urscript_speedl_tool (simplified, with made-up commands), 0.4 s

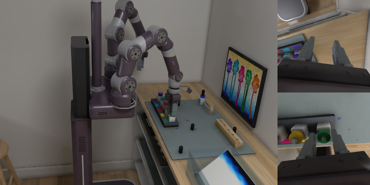R 223 808 1614, 0 100 0, 29 0 -96, 41. L 39 694 2038, 0 100 0, 28 0 96, 46. Base. Camera 898, 2 40 92, 100 -4 0

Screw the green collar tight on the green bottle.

right: speedl(in_tool([-0.001, 0.001, -0.002, 0.00, 0.00, 0.00]), a=5)
right: rq_move(190)
left: speedl(in_tool([0.000, 0.000, 0.000, 0.00, 0.00, 0.00]), a=5)
left: rq_move(129)
set_base([0.000, 0.000, 0.000])
